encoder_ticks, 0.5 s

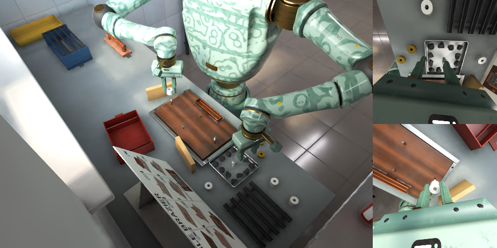R joints 81 28 -93 128 98 -107 101, 348 -64 109, 11 6 -99, 54 -84 1, 24. L joints 93 68 -108 117 102 -84 -37, 403 324 79, 0 0 -100, 92 -40 0, 43. Torso joints 309. Base. Camera 865 490 828, -46 -42 -78, -63 78 -5
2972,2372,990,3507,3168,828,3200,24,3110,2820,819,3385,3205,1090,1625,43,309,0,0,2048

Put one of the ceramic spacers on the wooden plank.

2971,2372,990,3506,3168,829,3199,14,3067,2933,845,3269,3218,1136,1342,43,309,0,0,2048
